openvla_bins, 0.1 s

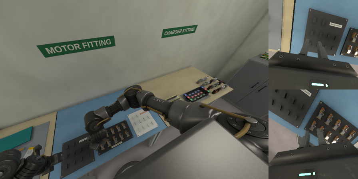R -232 352 602, -24 63 74, 31 -67 67, 26. L -458 423 543, -14 48 87, 90 -30 31, 28. Base. Camera 796, 0 -71 -71

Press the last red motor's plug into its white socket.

132 134 124 128 128 128 60 128 128 128 128 128 128 65 128 128 128
